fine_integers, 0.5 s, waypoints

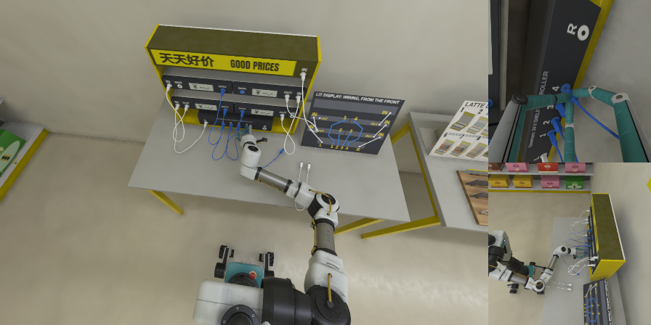R 810 88 52, 83 18 -53, -55 22 -80, 4, tips 0 -3 197, 12 5 199, -8 5 199. Base. Camera 148 5 960, 45 6 -89, 14 -99 0
80953,8751,5160,-14462,16367,-5945,432,0,-333,19659,1204,510,19879,-810,450,19928,0,0,0

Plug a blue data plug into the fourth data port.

81800,8465,5160,-13504,16435,-4870,1298,0,866,19159,-1117,-671,18881,1483,-869,18830,10,-12,0
